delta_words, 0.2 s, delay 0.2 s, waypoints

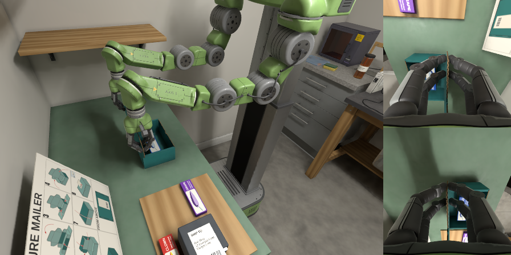R -296 556 820, 0 100 0, 90 0 44, 0, tips 18 -6 147, 18 8 147, -18 9 146, -18 -6 146. L -166 555 556, 0 100 -1, -89 0 -45, 0, tips 18 8 147, 18 -8 147, -18 -8 147, -18 7 147. Base. Camera 1550, 3 64 77, 100 -4 0

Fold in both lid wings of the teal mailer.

R right 10 away 5 cw 15 open 1t500507497i500490496m500492497r500506497 L right 10 away 10 ccw 15t500493497i500510496m500510496r500493496 B500500500
